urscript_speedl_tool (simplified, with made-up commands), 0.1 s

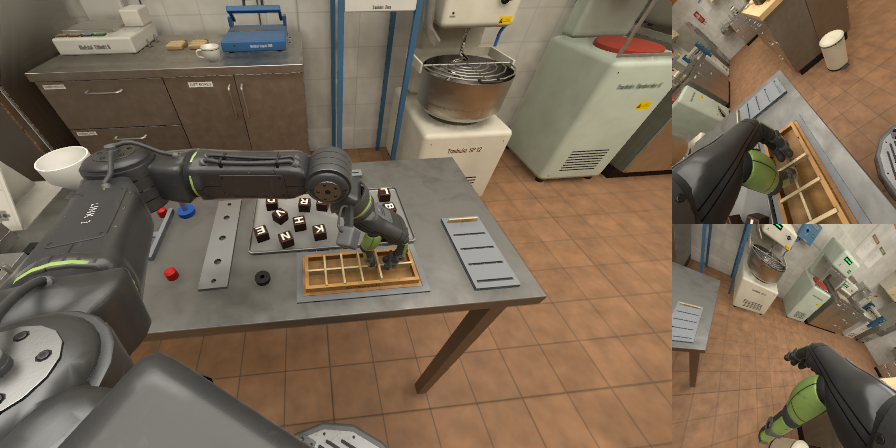R 533 136 67, 0 100 0, 45 0 89, 96, tips 15 -12 123, 21 106 124, 4 106 125, -13 107 122, -28 104 102. L 86 448 324, -5 100 -2, -100 -5 -8, 15, tips 15 -32 125, 24 -61 125, 7 -62 125, -10 -41 61, -22 -40 56. Base. Head 27 47. Camera 484, 0 73 69, 100 0 0

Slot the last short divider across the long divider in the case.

right: speedl(in_tool([0.000, 0.000, 0.000, 0.00, 0.00, 0.00]), a=5)
right: rq_move(0)
right: set_thumb([0.000, 0.000, 0.000])
right: set_index([0.000, 0.000, 0.000])
right: set_middle([0.000, 0.000, 0.000])
right: set_ring([0.000, 0.000, 0.000])
right: set_little([0.000, 0.000, 0.000])
left: speedl(in_tool([-0.002, -0.001, -0.005, 0.00, 0.00, 0.00]), a=5)
left: rq_move(219)
left: set_thumb([0.000, 0.000, 0.000])
left: set_index([0.000, 0.000, 0.000])
left: set_middle([0.000, 0.000, 0.000])
left: set_ring([0.001, 0.001, 0.013])
left: set_little([-0.006, -0.001, 0.010])
set_base([0.000, 0.000, 0.00])
set_head([0.00, 0.00])
